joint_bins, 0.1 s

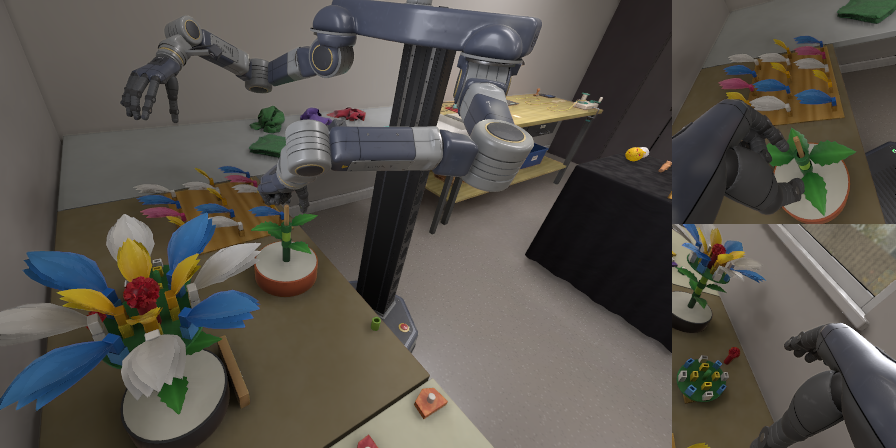R joints 84 72 -65 93 94 -62 -25, 519 -382 365, 31 15 -94, 85 40 34, 96, tips 15 -12 123, 21 106 124, 4 106 125, -13 107 122, -28 104 102. L joints 17 80 -86 62 122 -79 -47, 459 -19 254, -38 1 -92, 7 100 -2, 20, tips 15 -23 124, 15 -71 126, 6 -44 74, -10 -40 66, -21 -39 59. Torso joints 679. Base. Camera 925 376 625, -70 -43 -57, -57 82 9

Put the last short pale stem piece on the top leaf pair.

128 128 128 128 128 128 128 255 128 128 128 128 128 128 128 128 128 128 128 128 128 128 128 145 124 126 142 123 136 135 53 128 128 128 128 128 128 128 128 128 128 128 128 128 128 128 128 128 128 128
